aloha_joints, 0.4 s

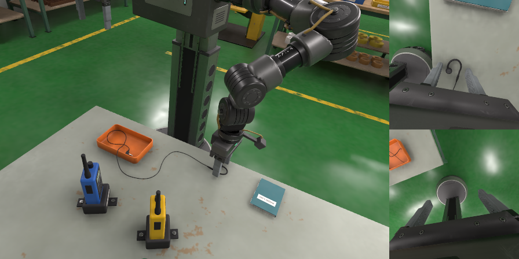R joints 120 21 -94 135 -74 24 -154, 366 -125 282, 0 0 -100, 0 -100 0, 110. L joints 94 60 -124 105 -60 -6 41, 439 450 18, 0 0 -100, 100 -2 0, 54. Torso joints 742. Camera 965 610 599, -68 -35 -64, -53 84 11
[1.632, 1.051, -2.157, 1.824, -1.044, -0.099, 0.720, 0.49, 2.094, 0.358, -1.649, 2.350, -1.290, 0.421, -2.680, 1.00, 0.742]

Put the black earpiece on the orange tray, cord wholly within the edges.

[1.613, 1.045, -2.157, 1.812, -1.029, -0.105, 0.712, 0.26, 2.093, 0.357, -1.649, 2.348, -1.290, 0.421, -2.682, 1.00, 0.742]
